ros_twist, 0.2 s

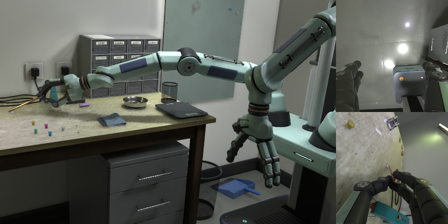R 973 -621 75, 80 -48 -36, 14 -44 89, 0, tips 0 -8 176, 15 11 178, -15 3 175. L 581 235 34, 0 0 -100, 0 -100 0, 152, tips 0 92 177, 15 -91 178, -15 -91 178. Camera 1405 999 532, -53 -80 -29, -84 54 6

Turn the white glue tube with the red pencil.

right_twist: {linear: {x: -0.021, y: 0.013, z: 0.017}, angular: {x: 0.07, y: 0.10, z: 0.00}}
right_gripper: {position: 0.000}
right_thumb: {thumb_x: 0.000, thumb_y: 0.000, thumb_z: 0.000}
right_index: {index_x: 0.000, index_y: 0.000, index_z: 0.000}
right_middle: {middle_x: 0.000, middle_y: 0.000, middle_z: 0.000}
left_twist: {linear: {x: 0.000, y: 0.000, z: 0.000}, angular: {x: 0.00, y: 0.00, z: 0.00}}
left_gripper: {position: 0.152}
left_thumb: {thumb_x: 0.000, thumb_y: 0.000, thumb_z: 0.000}
left_index: {index_x: 0.000, index_y: 0.000, index_z: 0.000}
left_middle: {middle_x: 0.000, middle_y: 0.000, middle_z: 0.000}
